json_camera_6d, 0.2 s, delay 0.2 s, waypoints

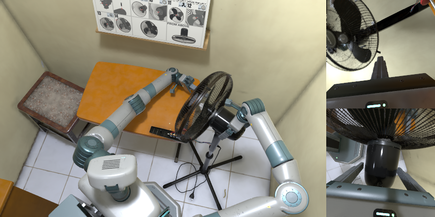R 309 82 1370, -12 31 94, 64 -70 32, 128. L 237 -72 1637, 70 50 -51, 34 39 86, 0. Base. Camera 2259, -3 -44 -90
{"right": {"position": [0.309, 0.082, 1.370], "rotation": [-0.755, -0.645, 0.118, 0.644, -0.697, 0.316], "gripper": 0.128}, "left": {"position": [0.237, -0.072, 1.637], "rotation": [-0.624, 0.774, -0.109, 0.338, 0.393, 0.855], "gripper": 0.000}, "base": [0.000, 0.000, 0.000]}

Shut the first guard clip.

{"right": {"position": [0.309, 0.082, 1.370], "rotation": [-0.755, -0.645, 0.118, 0.644, -0.697, 0.315], "gripper": 0.128}, "left": {"position": [0.263, -0.056, 1.634], "rotation": [-0.623, 0.775, -0.108, 0.337, 0.390, 0.857], "gripper": 0.000}, "base": [0.000, 0.000, 0.000]}
